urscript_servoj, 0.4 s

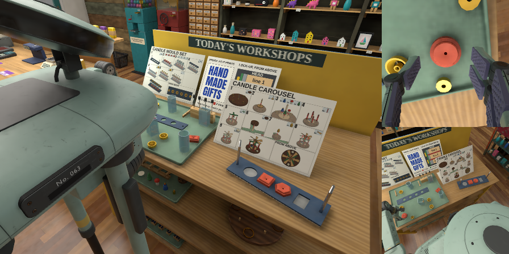R joints -102 102 80 102 76 97 107, 545 368 66, 0 0 -100, -94 33 0, 68. Torso joints 619. Base. Camera -120 -442 652, 72 40 -56, 48 -88 -2
servoj([-1.7775, 1.7848, 1.3943, 1.7878, 1.3190, 1.6953, 1.8666])
rq_move(110)
set_torso([0.619])
set_base([0.000, 0.000, 0.0000])

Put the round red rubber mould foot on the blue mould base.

servoj([-1.7819, 1.7588, 1.4244, 1.8101, 1.3510, 1.6684, 1.8584])
